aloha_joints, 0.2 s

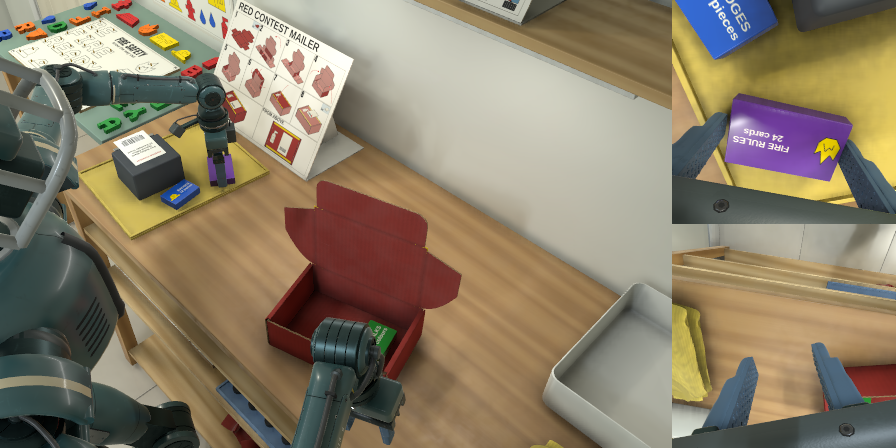R joints 75 56 -65 114 78 -98 8, 454 -245 163, 18 0 -98, -71 70 -13, 50. L joints 65 82 -80 80 89 -75 -9, 396 565 24, -1 0 -100, 12 99 0, 99. Torso joints 339. Base. Camera 260 -673 997, 24 69 -69, 95 -32 0
[1.140, 1.429, -1.402, 1.390, 1.558, -1.314, -0.158, 0.90, 1.309, 0.971, -1.139, 1.981, 1.368, -1.718, 0.140, 0.45, 0.339, 0.000, 0.000, 0.000]

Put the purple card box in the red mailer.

[1.140, 1.430, -1.401, 1.392, 1.557, -1.313, -0.157, 0.76, 1.309, 0.971, -1.139, 1.981, 1.368, -1.718, 0.140, 0.45, 0.339, 0.000, 0.000, 0.000]
